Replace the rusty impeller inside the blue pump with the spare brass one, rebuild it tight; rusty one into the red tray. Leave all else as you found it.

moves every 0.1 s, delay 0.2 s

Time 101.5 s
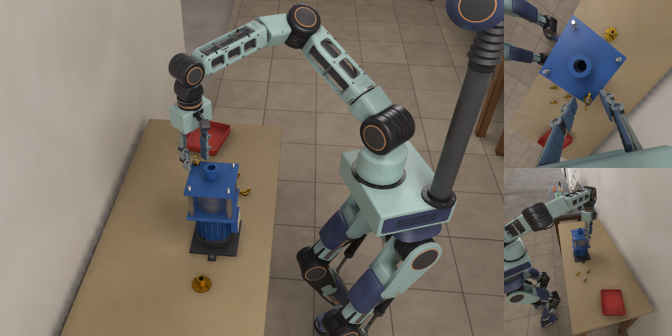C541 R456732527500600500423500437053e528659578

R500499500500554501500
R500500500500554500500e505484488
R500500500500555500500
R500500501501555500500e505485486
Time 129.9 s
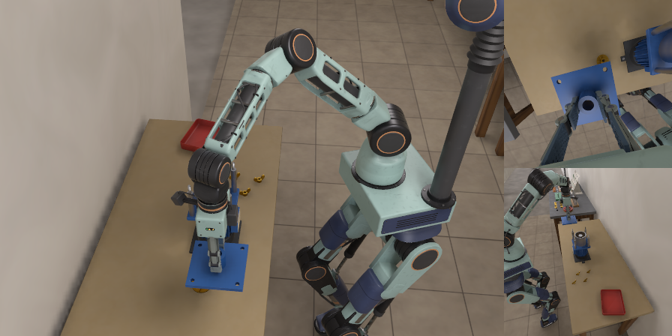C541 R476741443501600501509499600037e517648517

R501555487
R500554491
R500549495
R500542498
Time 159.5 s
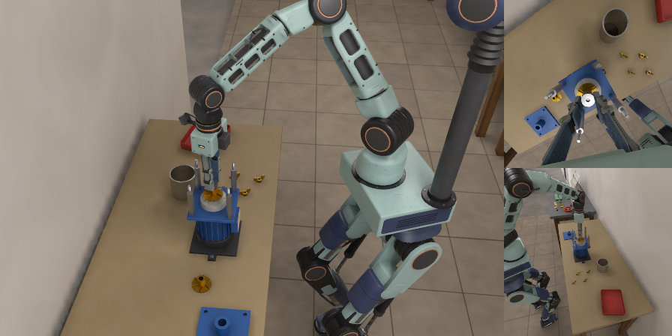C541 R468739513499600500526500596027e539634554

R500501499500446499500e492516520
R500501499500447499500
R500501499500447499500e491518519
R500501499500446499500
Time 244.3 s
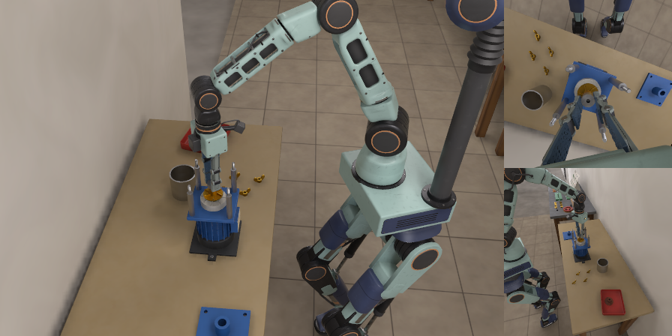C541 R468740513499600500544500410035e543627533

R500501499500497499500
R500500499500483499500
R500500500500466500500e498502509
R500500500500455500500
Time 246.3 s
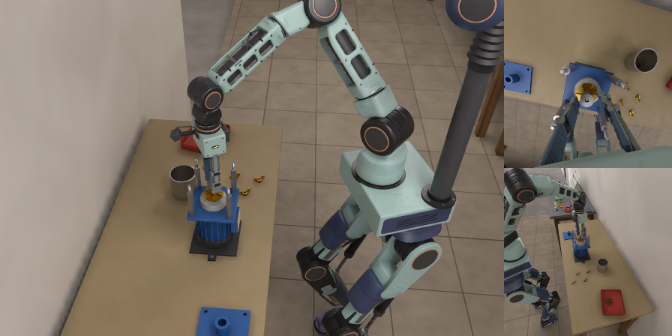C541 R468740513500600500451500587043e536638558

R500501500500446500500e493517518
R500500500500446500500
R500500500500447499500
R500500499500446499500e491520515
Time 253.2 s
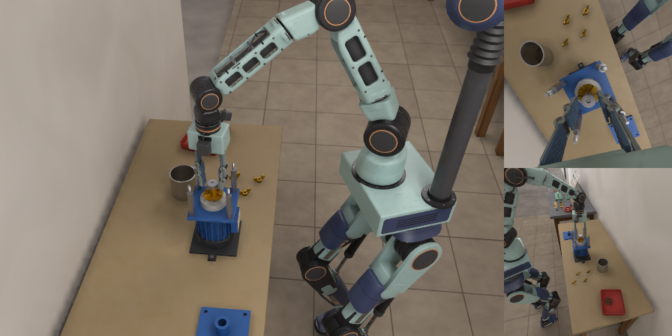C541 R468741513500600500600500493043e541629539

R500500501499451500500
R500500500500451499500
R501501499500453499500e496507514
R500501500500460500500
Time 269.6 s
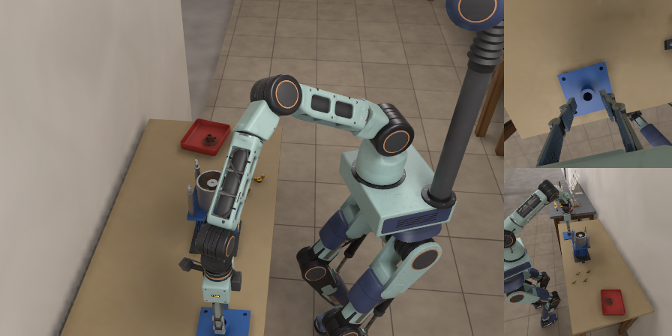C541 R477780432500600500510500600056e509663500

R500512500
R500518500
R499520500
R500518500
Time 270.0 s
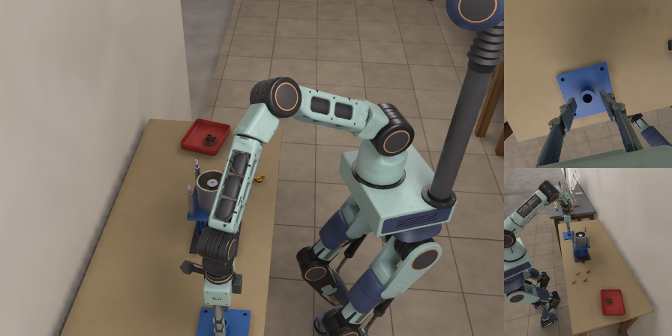C541 R477783432500600500509500600056e509664500

R500511500
R501505499
hold
R500500500
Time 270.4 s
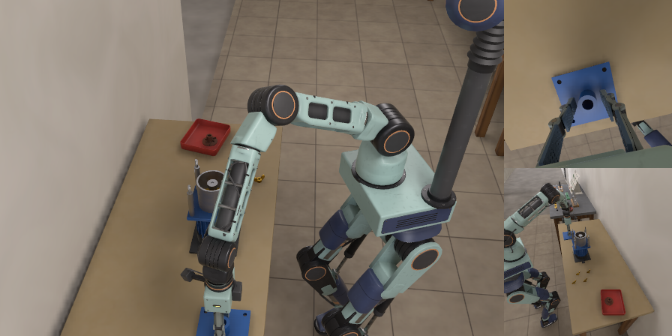C541 R477790432500600500509500600056e508668498

R500500501500500500464
hold
hold
hold
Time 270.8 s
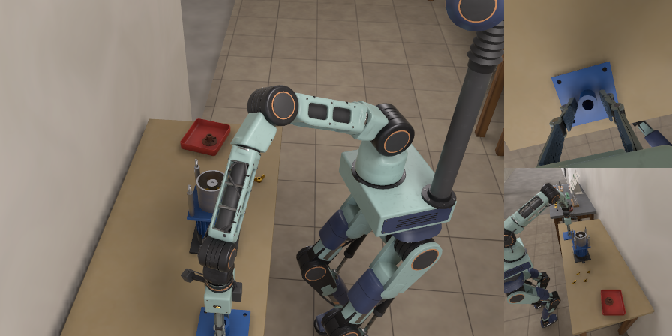C541 R477790432500600500509500600043e508668498

hold
hold
hold
hold
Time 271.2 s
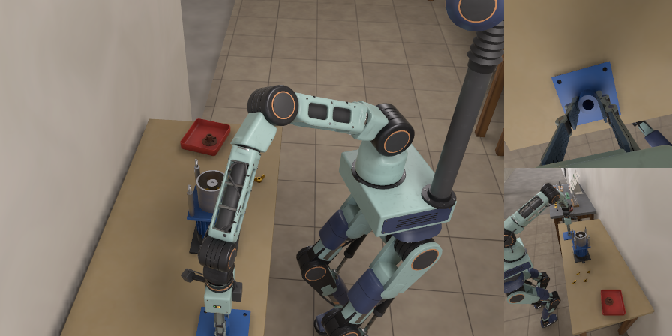C541 R477790432500600500509500600037e508668498

R500493500
R500484500
R499468500e505485510
R499453502500500500500e508478514
R499442506e512471517
R499437509
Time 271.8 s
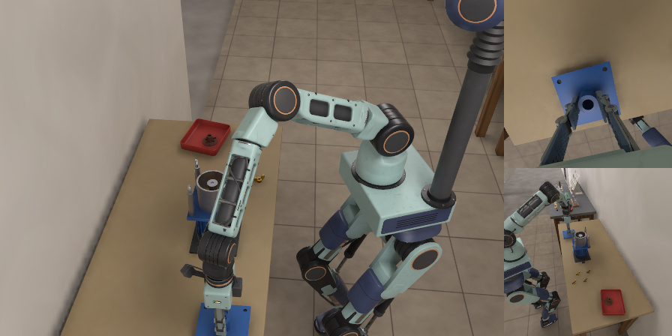C541 R477783432500600500509500600037e509665500

R498435515
R498437520
R497439525e519472526
R497442531
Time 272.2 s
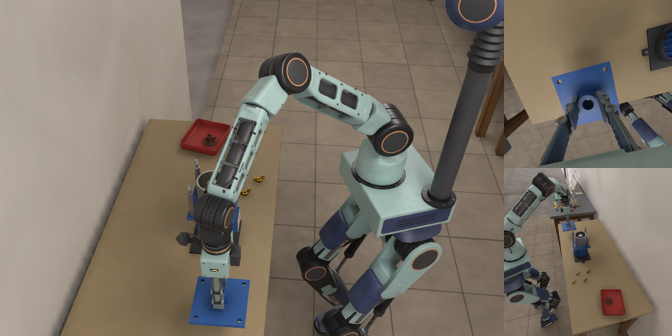C541 R477758437500600500509500600037e516651508

R495447538
R495451543
R495458548
R494463554e524482529
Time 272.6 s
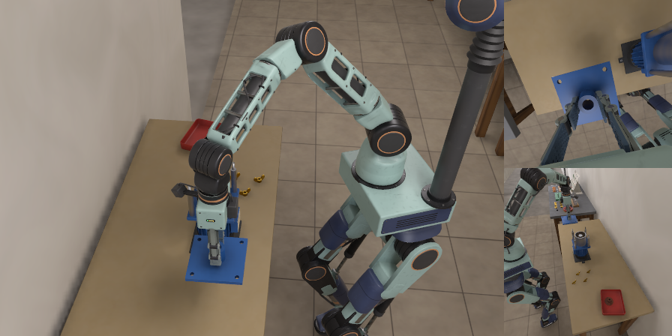C541 R475730452500600499509501600037e528636522

R493470559
R493478561
R493487562
R493494562501500499500e517494522
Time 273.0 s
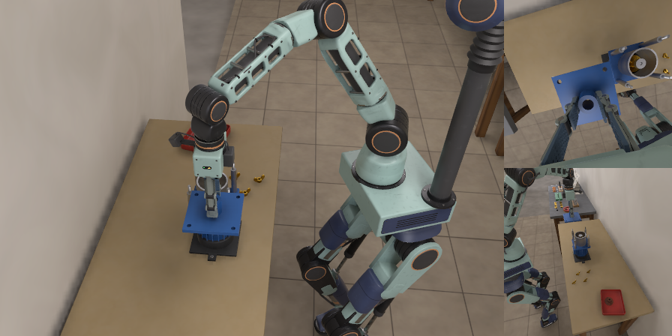C541 R472716476499600499508501600037e540629535

R493503560e512498522
R494510555
R496516540
R497519526
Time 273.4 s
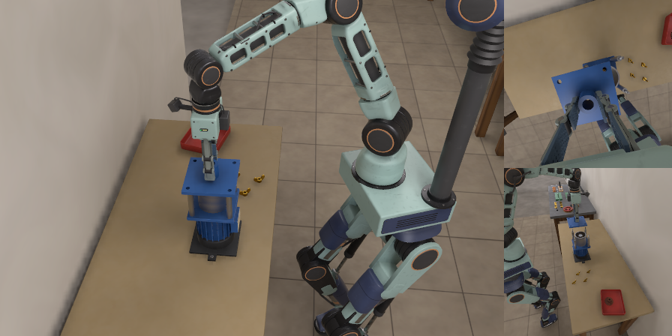C541 R469715503500600500508500600037e546627544

R499517513
R500511504
R500504500
hold
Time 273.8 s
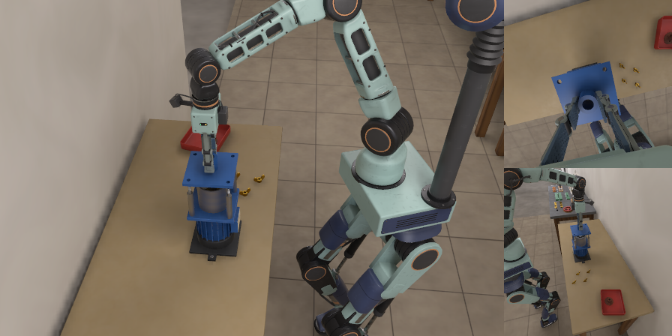C541 R468723513500600500508500600037e546628546

hold
hold
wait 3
R501504499500501500500
R501509499
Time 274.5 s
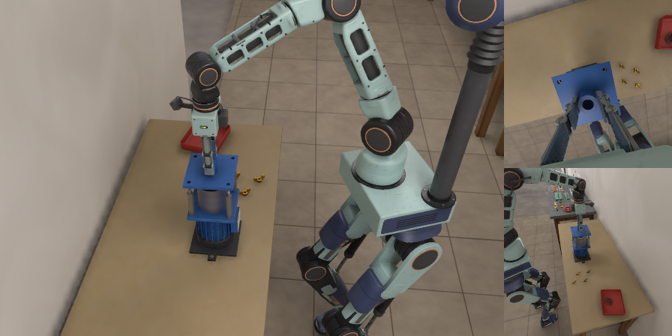C541 R468724513500600500508500600037e545628547

R501513500500501500500
R500513500
R500511500
R500507499
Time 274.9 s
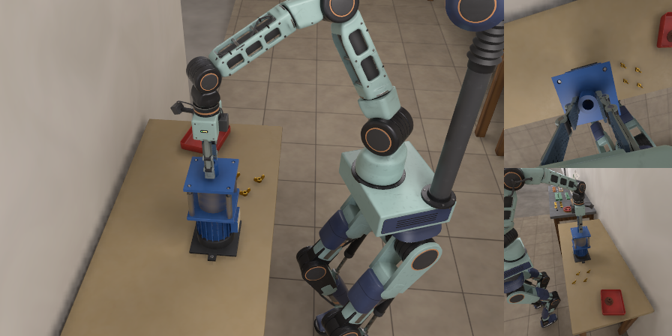C541 R468728513500600500510500600037e544629547

R501503500
hold
hold
R501503500500500500519
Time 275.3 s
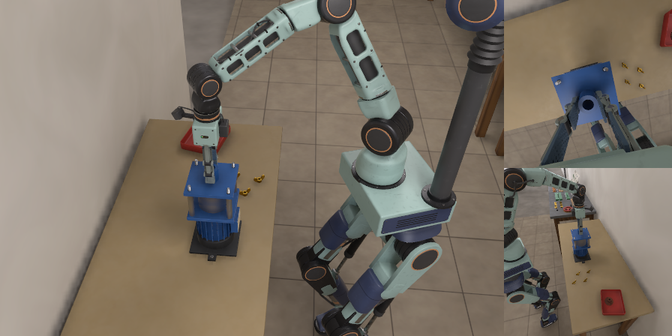C541 R468731513500600500510500600037e543630547

hold
hold
hold
hold
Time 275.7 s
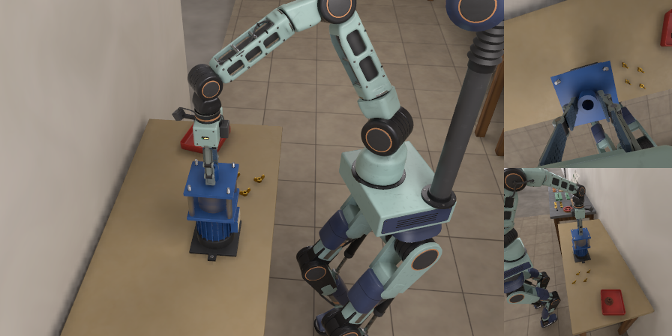C541 R468732513500600500510500600051e543630547

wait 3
R500494500
R500486501e504498502
R502477505500501500500
R506472512500502500496
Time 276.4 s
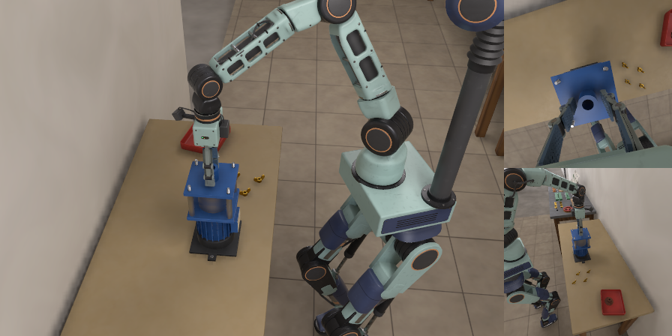C541 R468731513500600500510500600057e543629547

R514474526500506500500
R521481540500510500500
R526492550500514499500
R527503551500516499500
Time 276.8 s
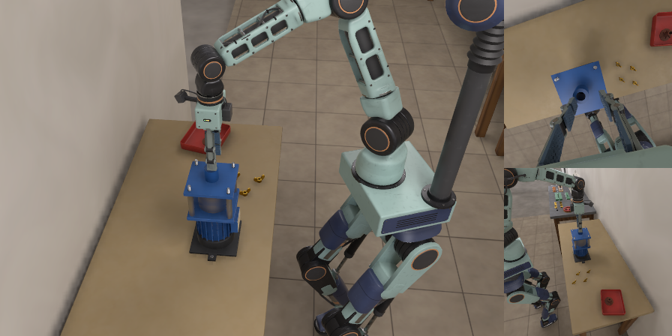C541 R472719521499600500516500599053e556623546

R526513552500518499500
R526520551500518500500e517496500
R525527548500517500500
R524533544501517499500
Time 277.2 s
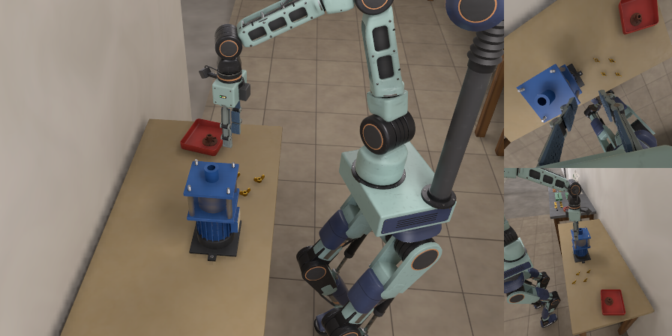C541 R482721541500600500537500593053e565620543

R521539539501517499500
R518544536501518500500
R516549531501518500500
R513552525501517500500
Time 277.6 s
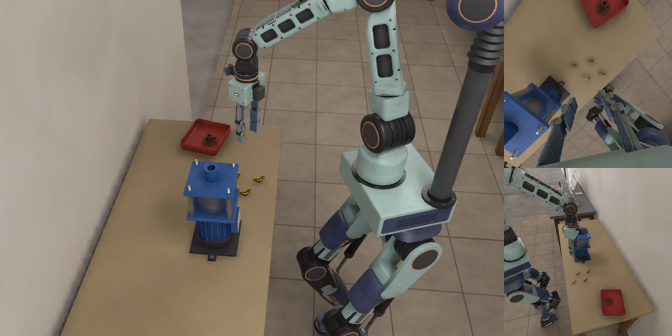C541 R493738563500600499563500578053e566622550

R510555520501517500500e480517531
R508556516501517500500
R506554510501514501500
R503548506501510501500
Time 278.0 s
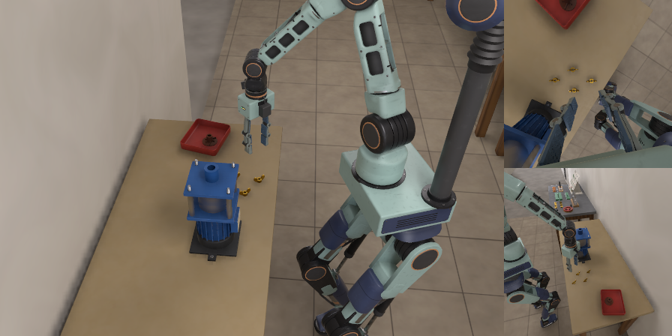C541 R499761574501600499581500558053e557629564

R501540503501506500500
R499530501
R500520500
R500512500500500501500
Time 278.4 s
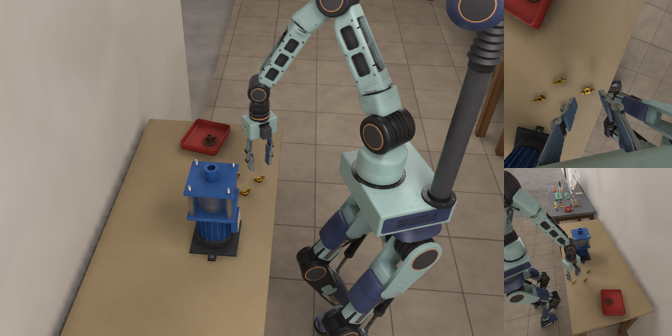C541 R500780576500600500588500547053e548636569

R500505500
hold
hold
R500504499
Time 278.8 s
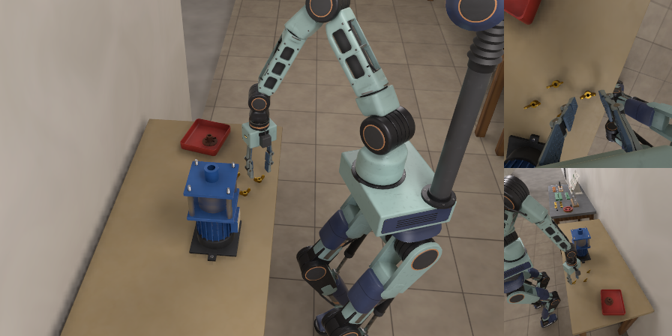C541 R500786576500600500588500547053e544639571

R499509499500501500500
R499513499
R499514499
R500512500e493508504
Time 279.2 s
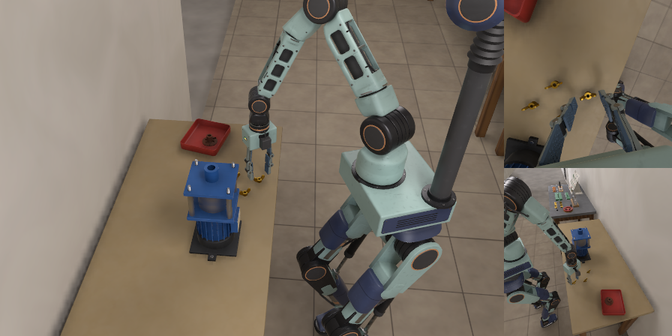C541 R500789576500600500589500546053e543641571

R500508500e496506503
Re498502501
hold
R500500500
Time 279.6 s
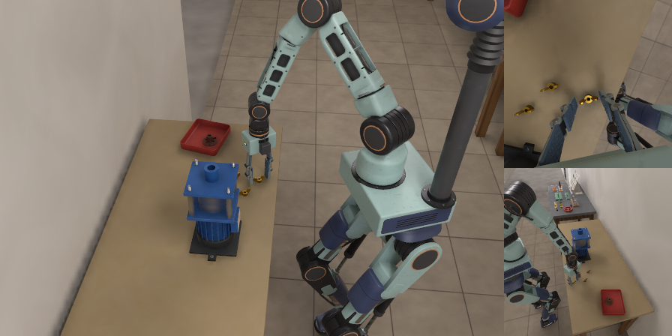C541 R500793576500600500589500546053e539644572

R500500500500500500476
R500500500
hold
hold
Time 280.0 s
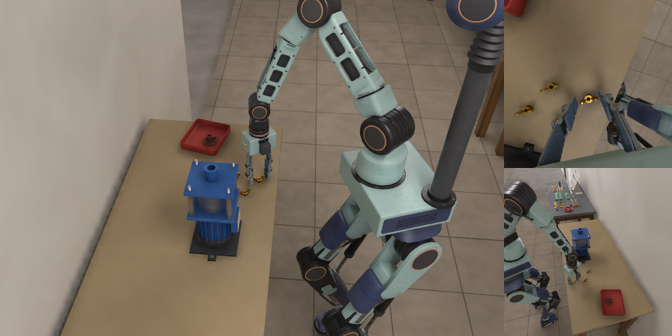C541 R500793575500600500589500546041e539644572

hold
hold
hold
hold
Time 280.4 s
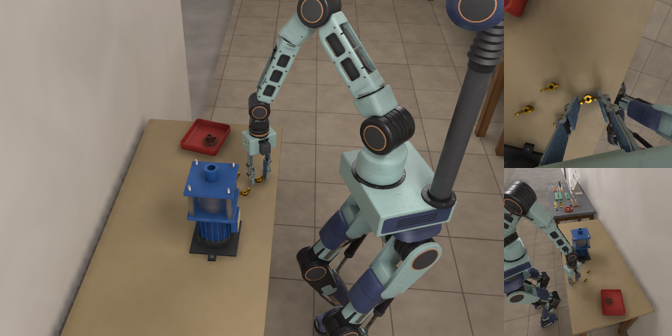C541 R500793575500600500589500546040e539644572

R500494500
R500485500500499500500
R500472500500494500500
R500460500500488500500
R500448499500476499500
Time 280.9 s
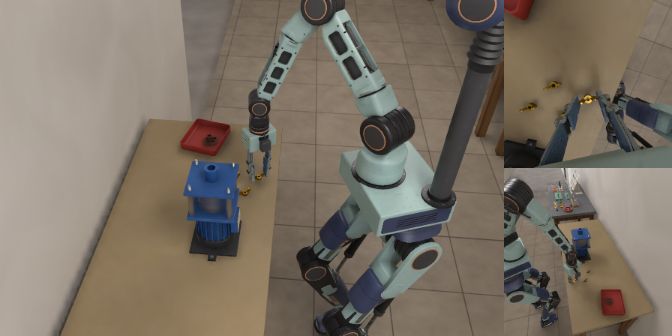C541 R500789576500600500588500548040e541642572

R498442498499464499500e543477492
R493440493499458499500e538481491
R487441486499456499500e529484487
R480446478499455499500e518489487
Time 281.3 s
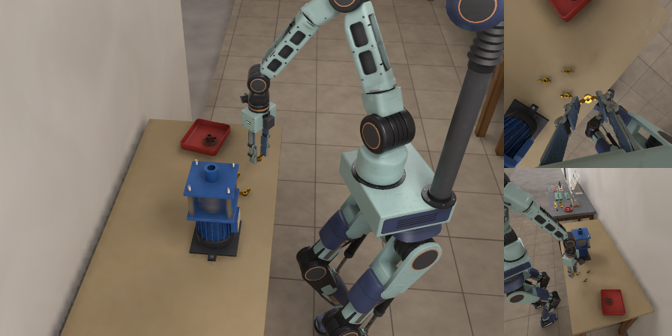C541 R499765575500600500561500579040e557631567

R474449473499454500500e509494491
R471453469499455500500e501498497
R468457466499455500500e494502502
R465461463499455499500e485507507
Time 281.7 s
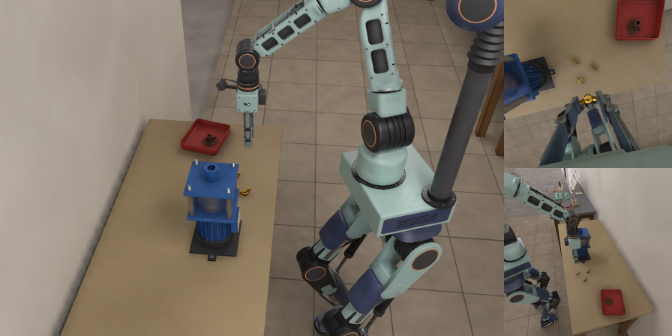C541 R490742565500600500498500600040e566626561

R463463461499454500500e478511510
R462468460499455500500e471515511
R462472459500456500500e464518509
R462478459500461500500
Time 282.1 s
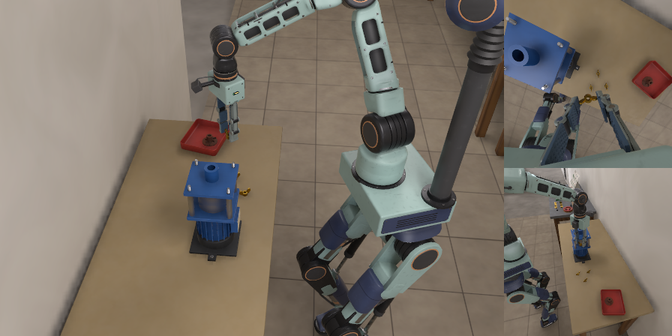C541 R476725549500600500436500577040e560628563

R466486463499469500500
R471495469499478501500
R478504477500489501500
R487508486500495501500
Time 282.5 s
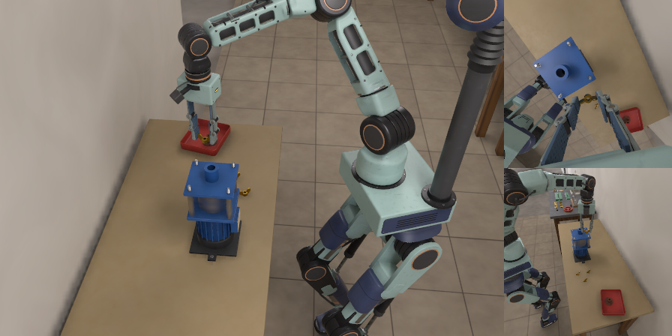C541 R460716531501600500405501531040e540638564

R495509494
R499505499
hold
hold
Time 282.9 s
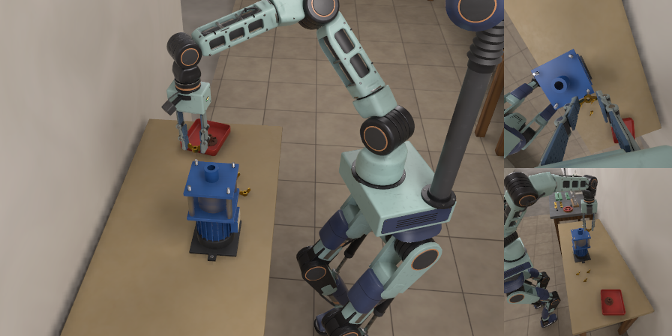C541 R456719527500600500404500527040e536640563

hold
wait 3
R500507500
R500514500
R500518500
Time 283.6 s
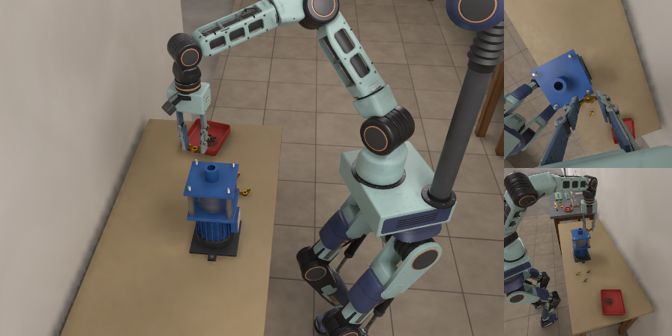C541 R456720527500600500404500527040e536640563

R501518500
R501515500e497506505
R500510500
R500505500
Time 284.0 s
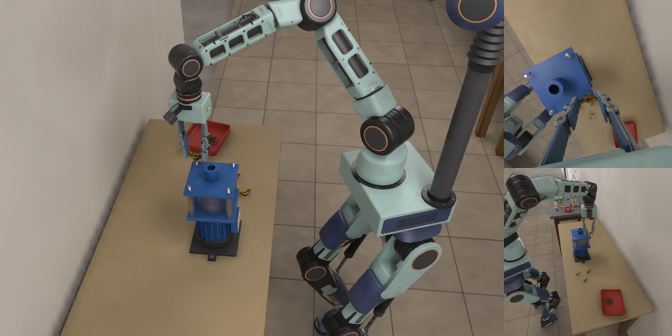C541 R456727527500600500404500527040e535641564

hold
hold
R500503500
R500506500
R500506500
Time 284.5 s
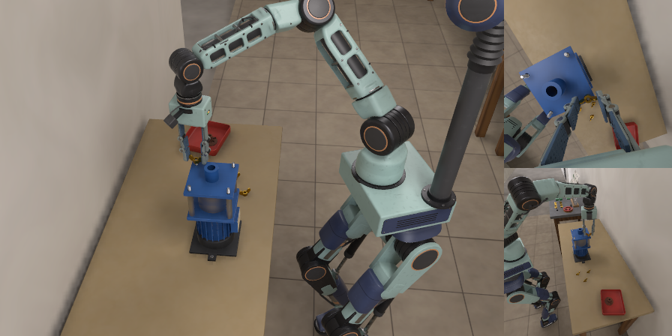C541 R456729527500600500404500527040e534643565

R500505500500502500500
R500504499500516500500
R500504500500532500500
R500504500500544500500
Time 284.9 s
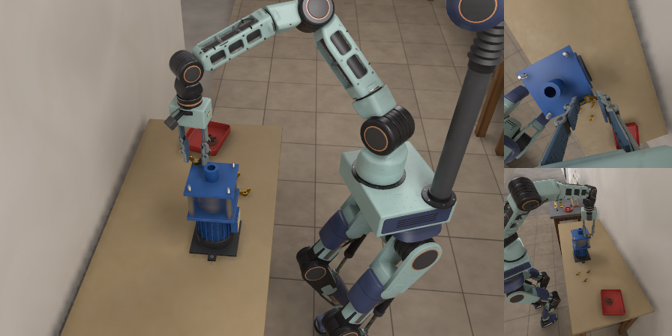C541 R456731527500600500404500528040e534643565

R500504500500550501500e503491487
R500504500500552501500e503491487
R500504500501552500500e502491485
R500504500501553500500e502491484
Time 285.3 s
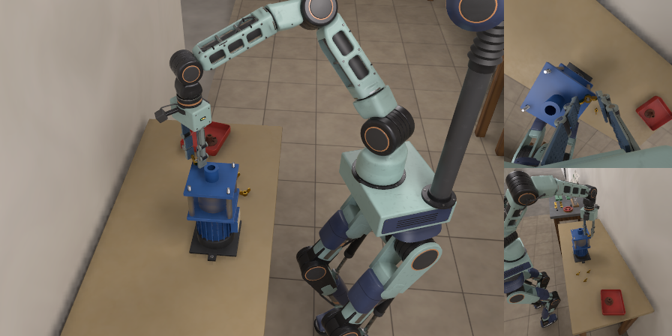C541 R456731527500600499444500583040e536638559

R500504500501553500500e503492484
R500504500501554500500e502493484
R500504500501553500500e502493485
R500504500501553500500e502494485
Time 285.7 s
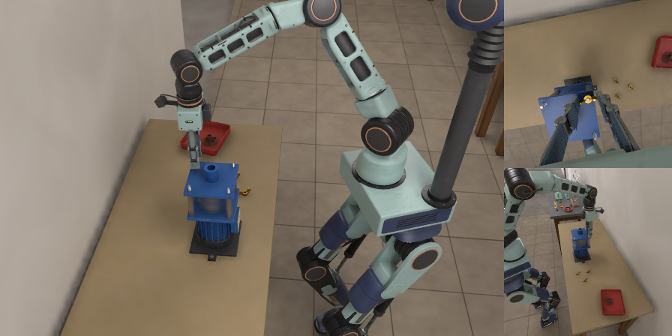C541 R456731527500600499510501600040e536636553

R500504500501553500500e502495486
R500503500501553500500e501496486
R500503500501553500500
R500503500501552500500
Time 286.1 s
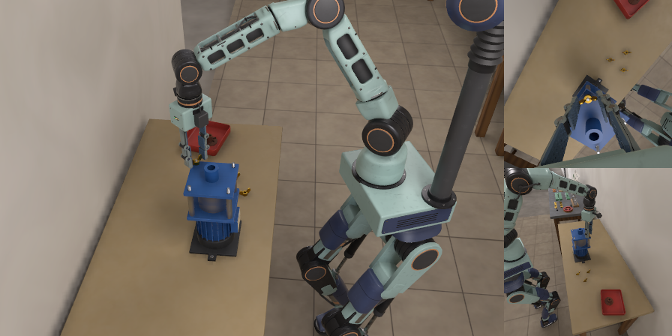C541 R456731527500600499578501563040e537633547

R500503500501554500500
R500502500500553500500e500497490
R500501500500553500500
R500501500500552500500
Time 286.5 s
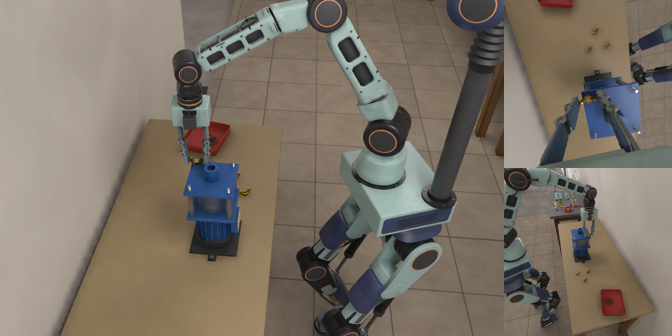C541 R456731527500600500599500489040e538631541

R500500500501552500500
R500500500501545500500
R500500500500534500513e501500496
R500500500500520500500
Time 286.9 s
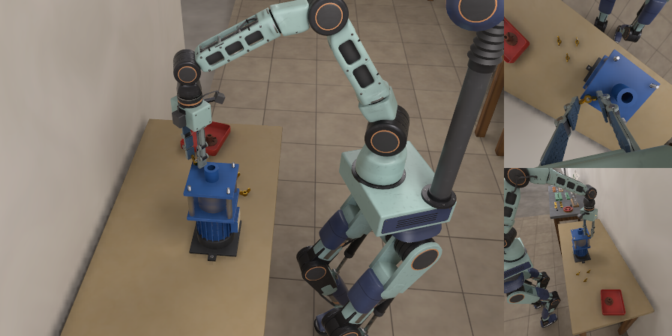C541 R456731527500600500562500422040e538630536

R500500500501507500500
hold
R500500500500497500500
R500500500500483500500
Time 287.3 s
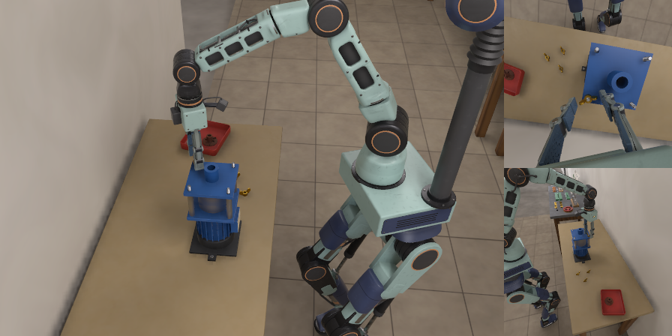C541 R456731527500600500533500406053e538630535

R500500500500466500500
R500500500500454500500
R500500501500448500500e499502513
R500501500499447499500
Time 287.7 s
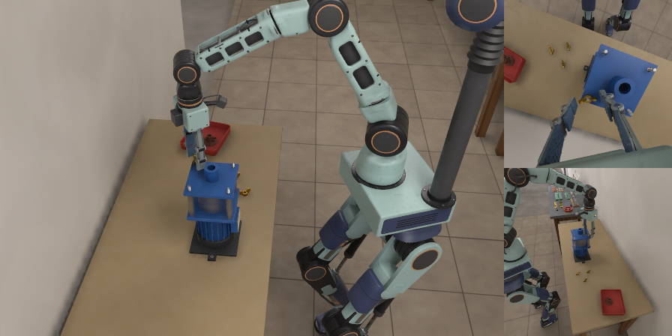C541 R456731527500600500556500417053e538630536

R500501500499446499500
R500500500500446500500
R500500500500446500500e499503513
R500500500500446500500
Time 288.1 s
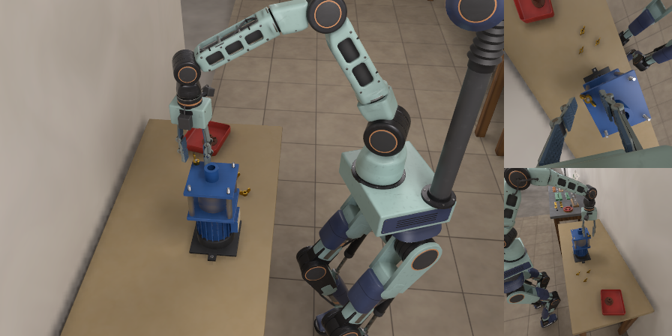C541 R456731527500600500599500483053e538631541

R499500500500446499500
R500500499500446499500e497506515
R500501500499446499500
R500501501499446500500
